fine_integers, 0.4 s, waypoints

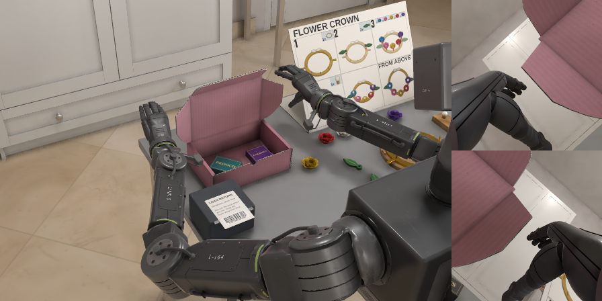R 755 -175 142, 82 11 -56, 54 13 83, 81, tips 12 -11 103, 18 89 104, 3 89 105, -11 90 102, -23 88 86. L 758 206 144, 82 -13 -56, -54 14 -83, 81, tips 13 11 103, 17 -89 104, 3 -89 106, -11 -90 102, -24 -88 86. Base. Camera -352 608 1007, 68 -37 -63, -47 -88 1
75501,-17510,14190,14744,17924,9107,8060,1250,-1068,10318,1785,8919,10412,309,8913,10548,-1053,9028,10212,-2336,8796,8567,75843,20556,14381,-14607,18111,-9163,8060,1292,1078,10314,1748,-8921,10418,347,-8929,10554,-1098,-8996,10227,-2385,-8764,8590,0,0,0

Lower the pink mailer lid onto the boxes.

75331,-15545,14054,14645,18068,9165,8060,1247,-991,10343,1778,8933,10464,313,8923,10547,-1044,8972,10216,-2336,8804,8575,75252,18477,14302,-14683,18041,-9115,8060,1291,1014,10349,1762,-8907,10418,351,-8873,10552,-1089,-9055,10247,-2328,-8703,8626,-1,-23,4
